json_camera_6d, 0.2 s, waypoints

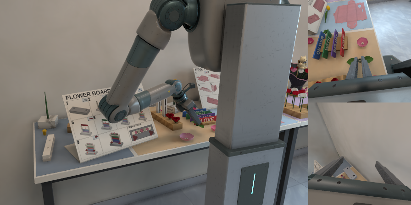R 201 -447 1562, -92 26 31, 31 -4 95, 128. L 230 100 1387, 54 68 49, 44 27 -86, 14. Base. Camera 585, 1 -95 -31
{"right": {"position": [0.201, -0.447, 1.562], "rotation": [-0.259, -0.965, 0.040, 0.308, -0.043, 0.950], "gripper": 0.128}, "left": {"position": [0.230, 0.100, 1.387], "rotation": [0.720, -0.678, 0.151, 0.438, 0.274, -0.856], "gripper": 0.014}, "base": [0.000, 0.000, 0.000]}

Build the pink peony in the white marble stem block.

{"right": {"position": [0.201, -0.447, 1.562], "rotation": [-0.260, -0.965, 0.040, 0.309, -0.044, 0.950], "gripper": 0.128}, "left": {"position": [0.242, 0.028, 1.387], "rotation": [0.691, -0.695, 0.198, 0.507, 0.271, -0.818], "gripper": 0.012}, "base": [0.000, 0.000, 0.000]}
